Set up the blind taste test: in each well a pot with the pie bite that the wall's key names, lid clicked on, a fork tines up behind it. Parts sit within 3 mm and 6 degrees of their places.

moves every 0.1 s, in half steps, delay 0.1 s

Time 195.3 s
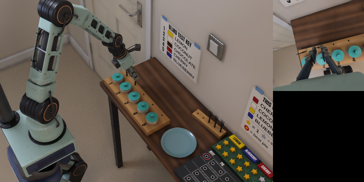C547 R492804556529594519554500416021e431672502

R501450498
R501436498
R514438490
R545456472
R570474454498498499500
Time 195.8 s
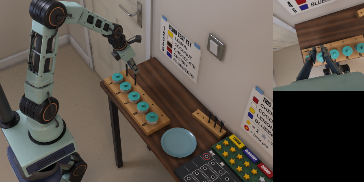C547 R496790553529594519554500416021e428668492

R582490445498496499500
R585498442500496500500
R585504442500496500500
R583504443
R583506443500496500500
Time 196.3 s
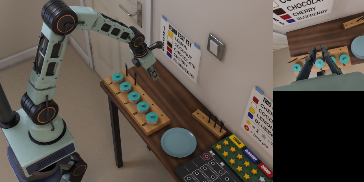C547 R518789538528594519557500418021e439670487

R583508443
R585510444501496498500
R583510443499496497500
R583512443
R583512443500498500500
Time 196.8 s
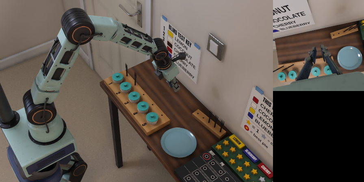C547 R541792522527594520560500420021e454676482

R583514443500496500500
R582514445501496498500
R583516443
R580516446499498497500
R577516447499496497500
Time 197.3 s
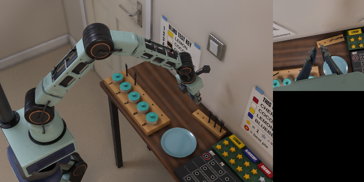C547 R563796507526594521562500422021e470687475

R568516455
R546512468500498500500
R528506481
R514502492
hold
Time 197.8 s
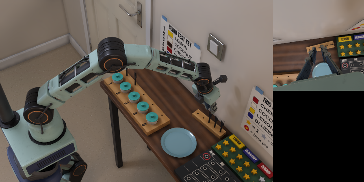C547 R575799499526594522564500423021e478695471

hold
hold
hold
R500508500
R500516500
R500524500
